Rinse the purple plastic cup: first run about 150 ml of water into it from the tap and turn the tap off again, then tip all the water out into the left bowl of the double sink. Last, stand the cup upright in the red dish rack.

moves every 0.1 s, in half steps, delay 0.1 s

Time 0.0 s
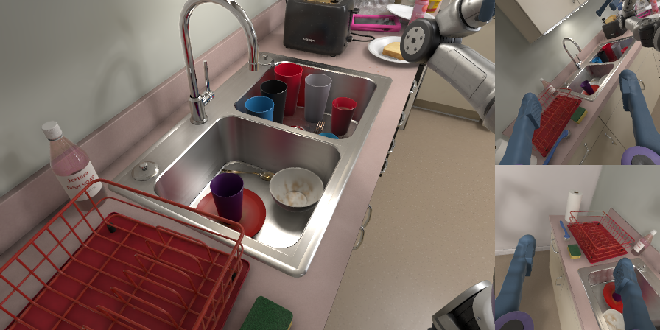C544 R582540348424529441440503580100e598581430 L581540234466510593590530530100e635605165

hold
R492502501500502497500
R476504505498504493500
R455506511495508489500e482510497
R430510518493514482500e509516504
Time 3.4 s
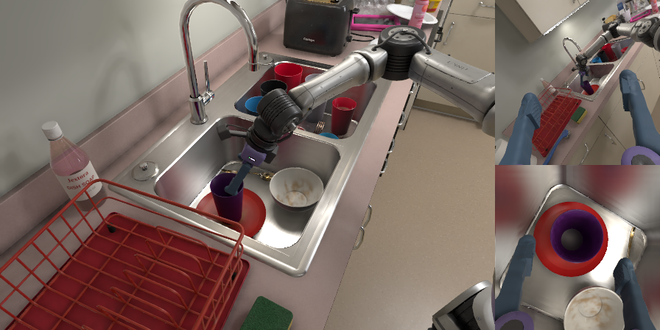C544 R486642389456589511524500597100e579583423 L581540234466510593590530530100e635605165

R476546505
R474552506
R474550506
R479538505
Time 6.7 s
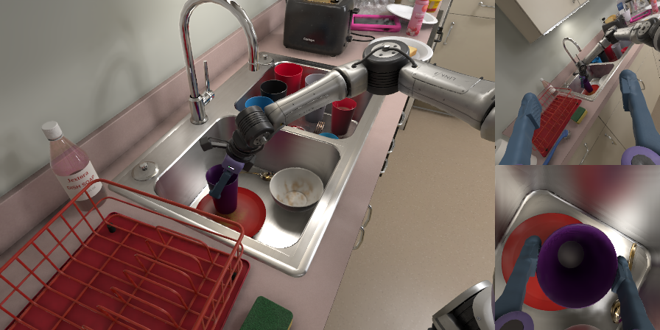C544 R474658399456589511524500597088e572589419 L581540234466510593590530530100e635605165

hold
hold
R503492500
R511480498
R521462495
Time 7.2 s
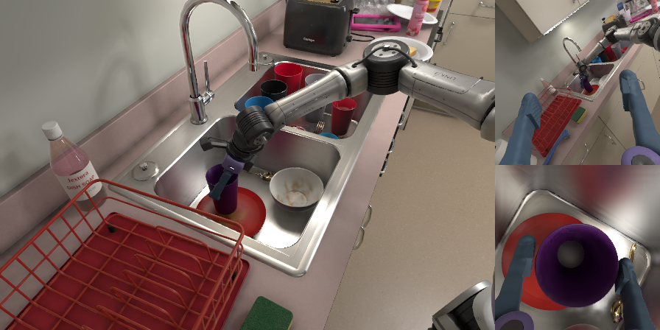C544 R475657399456589511524500597100e572589419 L581540234466510593590530530100e635605165

R528442493
R538432493501500506500
R549434494502498511500
R562430493503494517500e575458533
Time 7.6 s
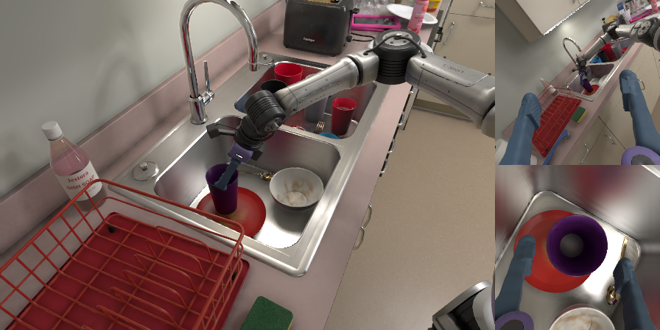C544 R481645398454588511524500597100e579584423 L581540234466510593590530530100e635605165

R576420494504492522500e595454532
R585414495504490525500e609454527
R588412495506490526500e617454519
R581410505506490526500
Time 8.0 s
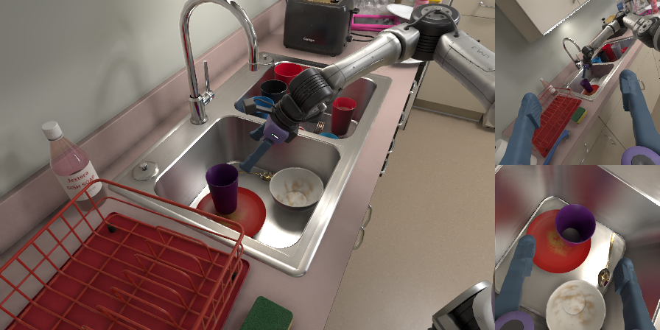C544 R497628396440579511518500598100e599574430 L581540234466510593590530530100e635605165

R568402522504490528500
R550398544502492524500
R527400564502492521500
R505404575503494520500
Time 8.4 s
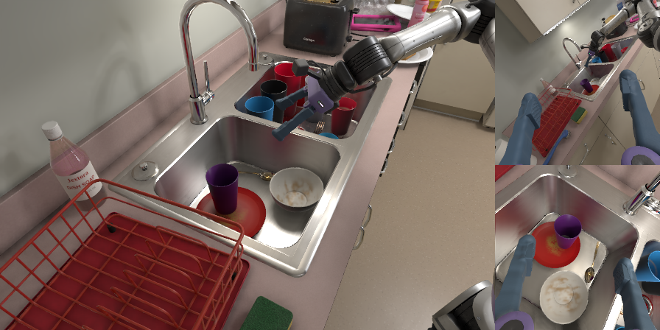C544 R512607401425565509512500599100e626566430 L581540234466510593590530530100e635605165

R488408581501496518500e536506494
R466424567501496513500e495510504
R439450542501498508500e450508511
R423474513
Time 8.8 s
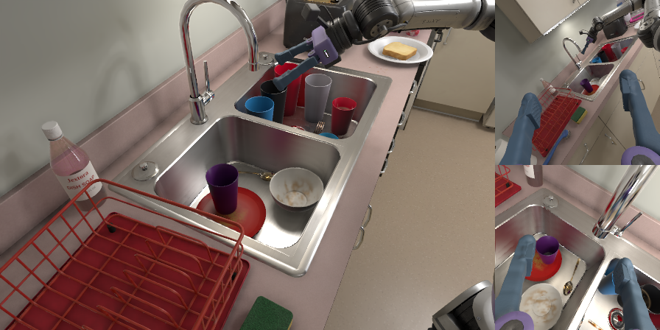C544 R510587417416555506508500600100e634567429 L582540234466510593590530530100e635605165

R423488493502504501500
R439494478502508501500
R458496462500514503500
R464500454500522500500
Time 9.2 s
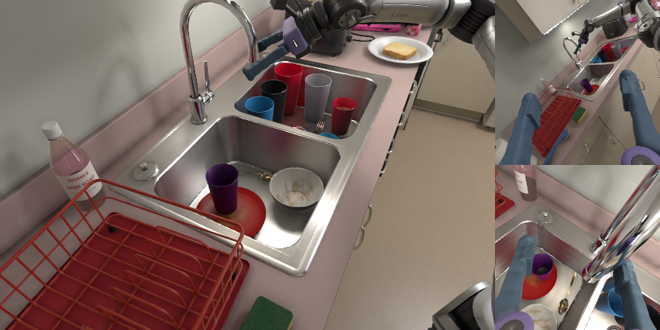C544 R495583417416553509510500600100e618566431 L581540234466510593590530530100e635605165

R455500453500530500500
R445500457502536501500
R439500461502538501500
R438500467499538502500
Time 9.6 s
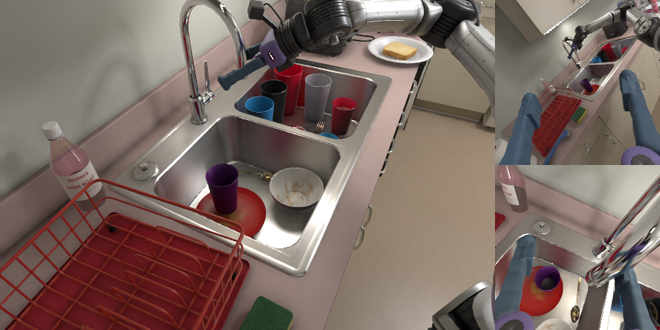C544 R485583407420553526531499595100e599569429 L581540234466510593590530530100e635605165

R440502471499536502500
R449504478500530500500e386584436
R462502485502522501500e421550445
R471498489502516501500
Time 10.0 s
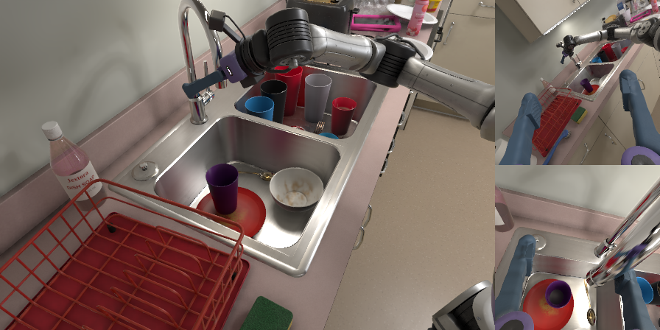C544 R472583401429554546555500583100e570588418 L581540234466510593590530530100e635605165

R476498492502514501500
R487500488500512500500
R506502482500508500500
R533504475
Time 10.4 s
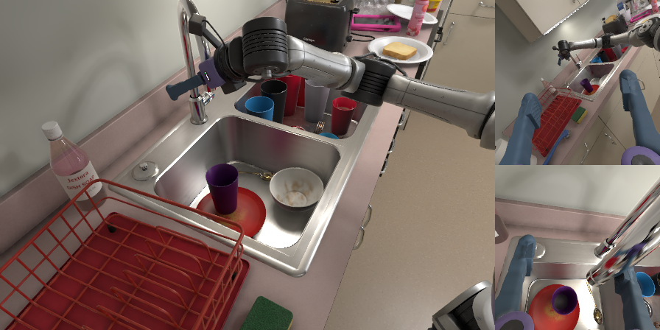C544 R467583398435553554564500577100e560593409 L581540234466510593590530530100e635605165

R560506469502498501500
R576510484502494501500
R585514512499488502500
R587514534499484502500
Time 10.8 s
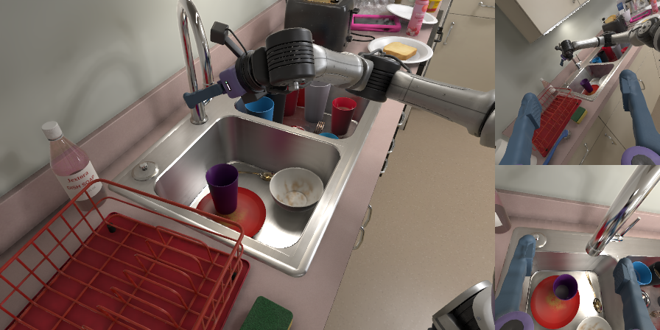C544 R479584393434552555564500577100e566591414 L581540234466510593590530530100e635605165

R585514547499482502500e653392565
R580518556499482502500e663412545
R572522577496480502500e672436526
R560524598496478502500e665460509
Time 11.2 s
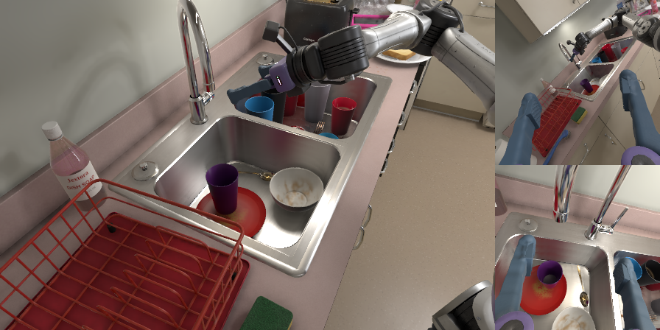C544 R497588403426550546553502585100e598569429 L581540234466510593590530530100e635605165

R533522611495480504500e628480497
R506520618496482505500
R487520619498482503500
R474522617497484500500
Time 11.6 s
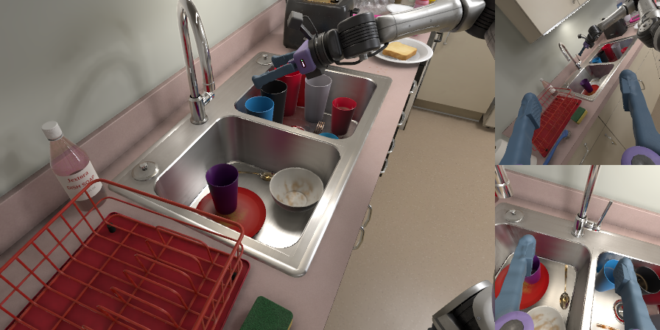C544 R505593427419549532540505592100e627564430 L581540234466510593590530530100e636605165

R451522608497488498500
R429524594498492493500
R407526576497496490500e394532509
R395526559497498488500e378554505
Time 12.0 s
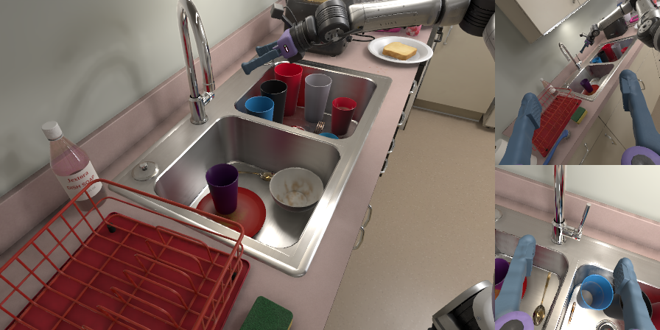C544 R495598451417551523531507595100e620562430 L581540234466510593590530530100e636605165

R397526546496500485500e371558493
R410522536497500488500
R434518523497500490500
R457512511
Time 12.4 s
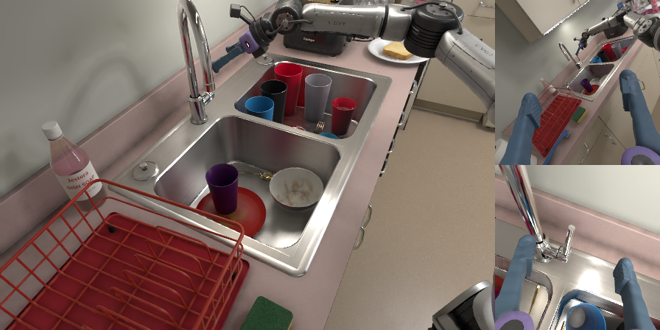C544 R474603463422559521531507595100e594574429 L581540234466510593590530530100e636605165

R479508502500500497500
hold
R497500498
hold
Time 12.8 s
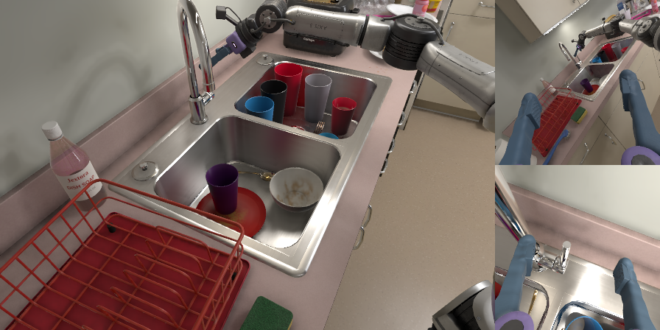C544 R468605465424562520531507595100e585579426 L581540234466510593590530530100e636605165

hold
R490506493500500500460
R482510487500500500460
R479510487500500500460
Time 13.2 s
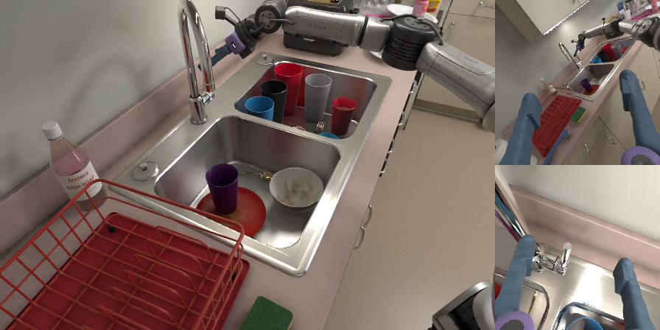C544 R467605464424562520531507595100e584579426 L581540234466510593590530530100e636605165

R484506491
R494504495500500500460
R498500499500500500460
R500500500500500500460
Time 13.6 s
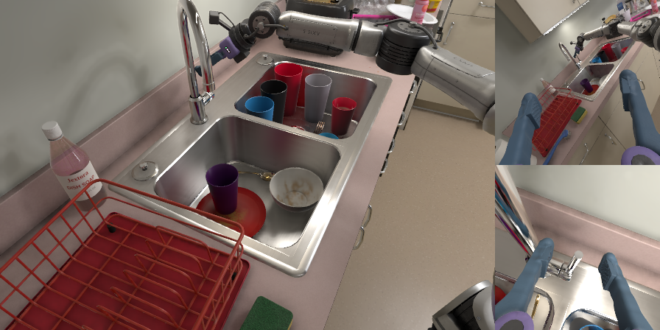C544 R464607462424562520531507595060e581581424 L581540234466510593590530530100e635605165

R501500498500500503460
R510498497508502513460
R519500491515502523480
R524502490514500525500
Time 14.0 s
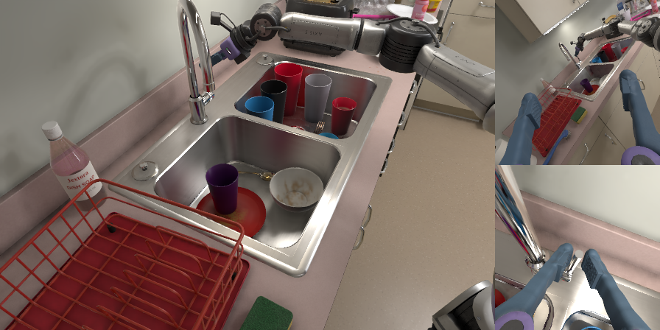C544 R464607462421558522531506595011e585579426 L581540234466510593590530530100e635605165

R524504490512500521500
R521506491511500518500
R523506492510498517500e536508512
R523508492510498517500e537534514
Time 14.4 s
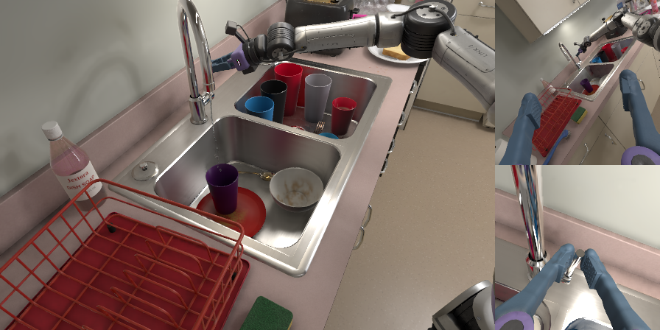C544 R468607460412539528531502595010e594572428 L581540234466510593590530530100e635605165

R521508495508500516500e533540512
R519508494508502513500
R517506497508502513500
R515506496508500513500e525564503 Le499500502
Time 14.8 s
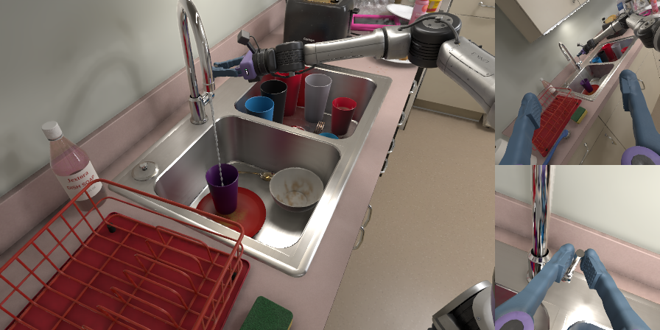C544 R471608458408526529530499595010e601581431 L581540234466510593590530530100e635605165

R511506495504500508500
hold
hold
hold
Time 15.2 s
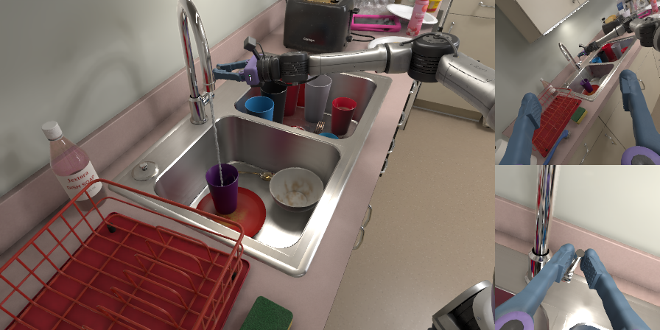C544 R473608457406518530530498595010e604590431 L581540234466510593590530530100e635605165

hold
hold
hold
hold
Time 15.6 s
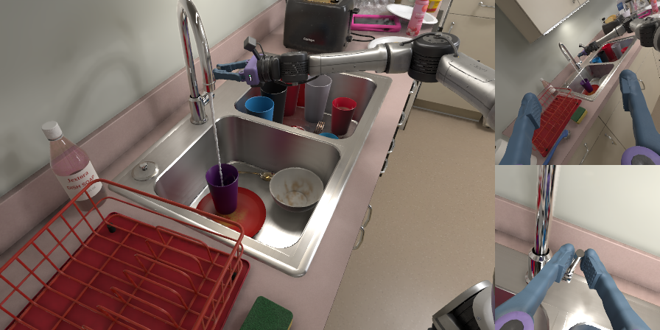C544 R473608457406518530530498595010e604590431 L581540234466510593590530530100e635605165

hold
hold
hold
hold
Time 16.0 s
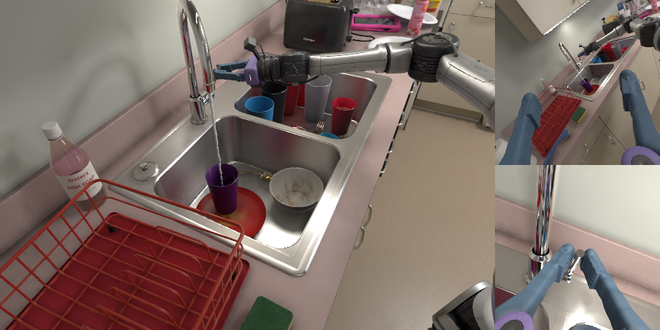C544 R473608457406518530530498595010e604590431 L581540234466510593590530530100e635605165

hold
hold
hold
hold
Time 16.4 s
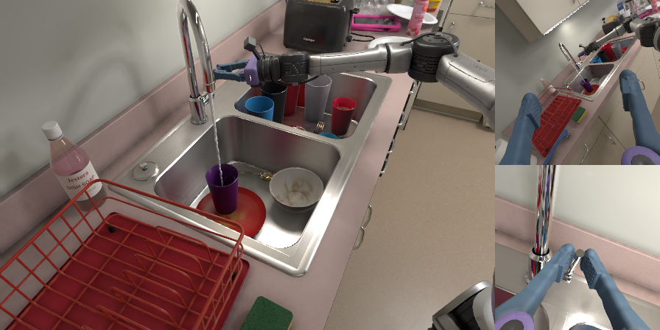C544 R473608457406518530530498595010e604590431 L581540234466510593590530530100e635605165

hold
hold
hold
hold
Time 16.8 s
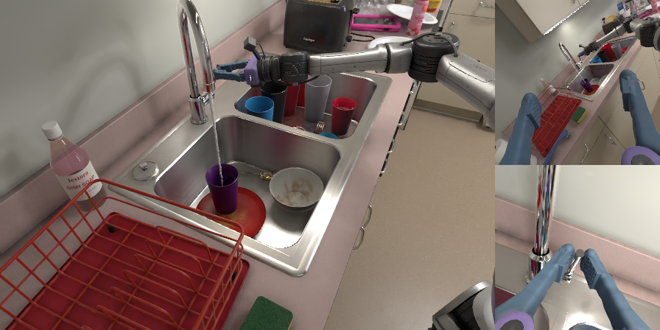C544 R473608457406518530530498595010e604590431 L581540234466510593590530530100e635605165

hold
hold
hold
hold
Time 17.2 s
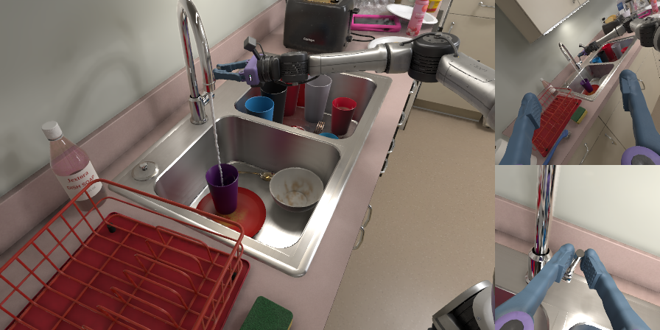C544 R473608457406518530530498595010e604590431 L581540234466510593590530530100e635605165

hold
hold
hold
R499500504495500489500
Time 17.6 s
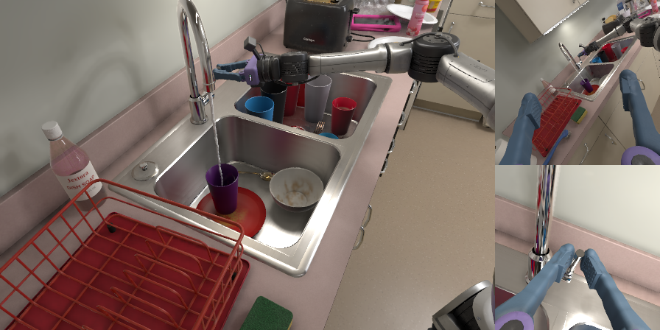C544 R473608457406518530530498595010e604590431 L581540234466510593590530530100e635605165

R491496509490500480500e478442496 Le500498500
R483494513489502477500e467446491
R478492516488502476500e461458489
R477492518486502475500e455474487
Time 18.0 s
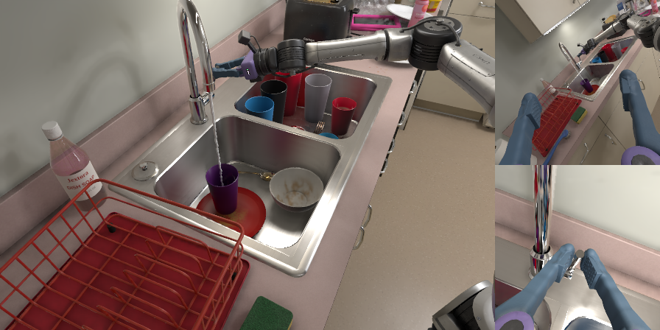C544 R472608458409532528530500595010e600581431 L581540234466510593590530530100e635605165

R474494518486502475500e452494485
R474494518488502476500
R474496518486502475500
R475498517485500479500
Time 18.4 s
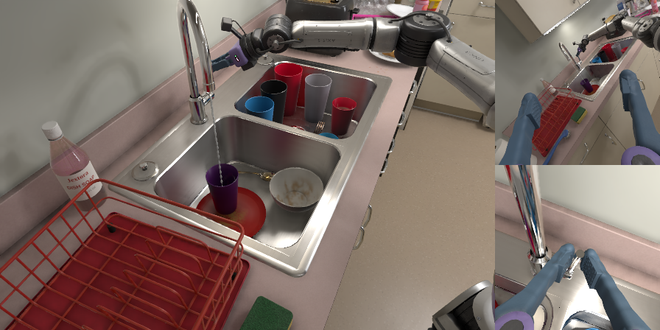C544 R467607460418552524531504595010e590578428 L581540234466510593590530530100e635605165

R482500511493500490500
R487500508
R489500509
hold
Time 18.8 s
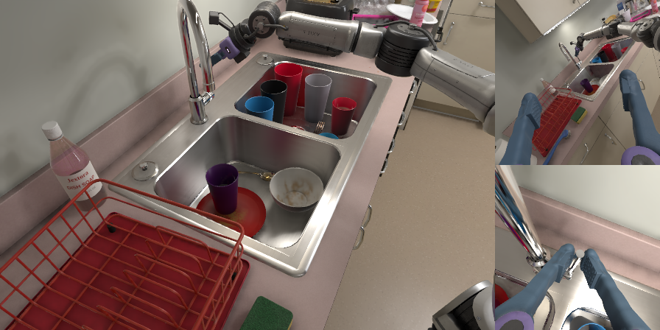C544 R464607462425562520531506595010e581582424 L582540234466510593590530530100e635605165

hold
hold
R491500506500500503535
R495500504
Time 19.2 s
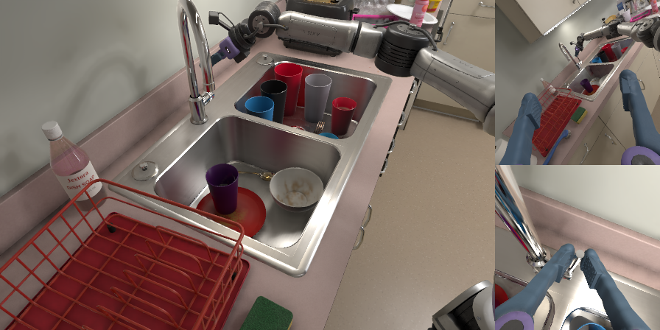C544 R464607462425562520531506595010e581582424 L582540234466510593590530530100e635605165

hold
R499500502
R512490497
R526478492
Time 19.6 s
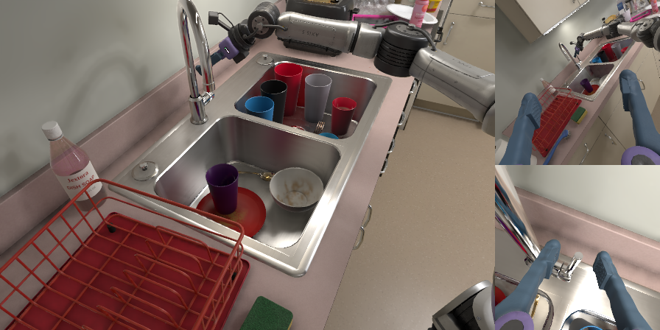C544 R464607462424562520531507595045e581582424 L581540234466510593590530530100e635605165

R544464480500502500500
R557454462502504501500
R558456434503506502500
R551462406505508504500e567472514
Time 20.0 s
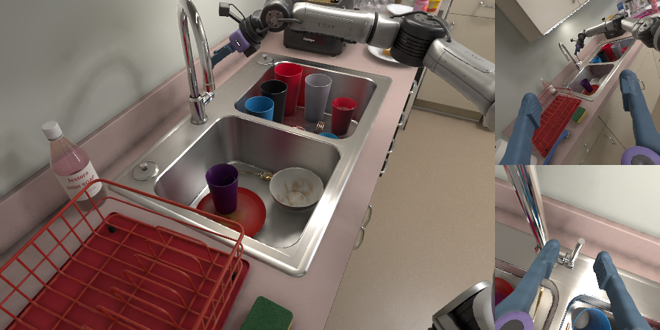C544 R473599458424561522532506594045e593577428 L581540234466510593590530530100e635605165

R543466393506510505500e551480508
R541468389505510506500e532484504
R541470389505510506500e519490501
R540470388505510506500e503496500
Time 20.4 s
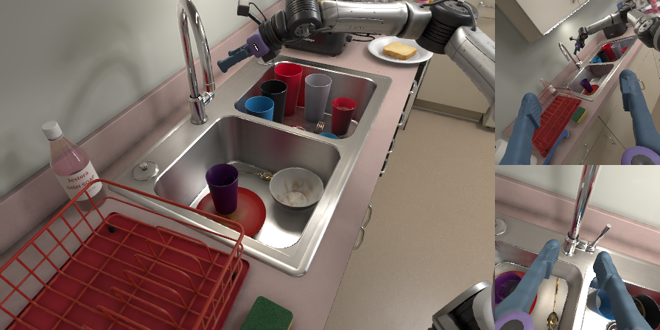C544 R484592435423557531539503592045e604572431 L581540234466510593590530530100e635605165

R535470387506512505500
R525472387505516504500
R492478402504522501500
R458484422501530498500
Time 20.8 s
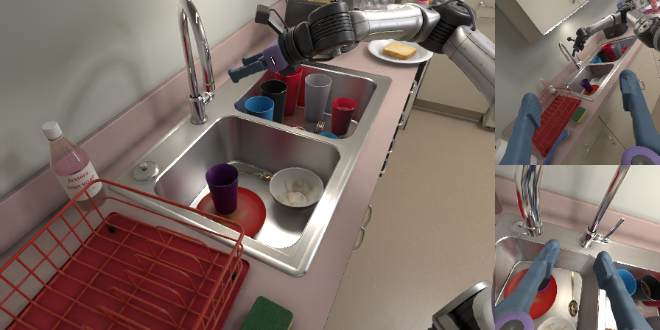C544 R492585411425552541548501588045e600572430 L581540234466510593590530530100e635605165

R438496452497528498500
R432502488497522498500
R440500518
R450500535
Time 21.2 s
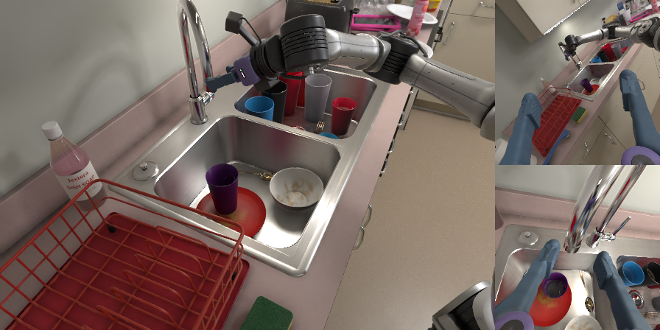C544 R480583401435553554564500577045e572586419 L581540234466510593590530530100e635605165

R481500540502494501500
R516500536502484501500
R541498532500474500500
R546496531500470500500
